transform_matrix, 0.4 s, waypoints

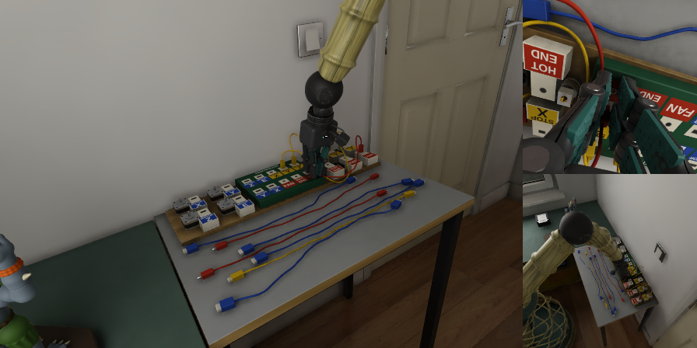R 763 -128 779, 23 -3 -97, 9 100 0, 10. Base. Camera 182 390 1174, 76 -46 -46, -56 -82 -11
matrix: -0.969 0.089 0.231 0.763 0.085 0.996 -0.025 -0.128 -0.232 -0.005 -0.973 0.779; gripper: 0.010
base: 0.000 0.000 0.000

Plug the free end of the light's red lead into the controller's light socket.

matrix: -0.966 0.097 0.240 0.763 0.096 0.995 -0.020 -0.130 -0.241 0.004 -0.971 0.777; gripper: 0.023
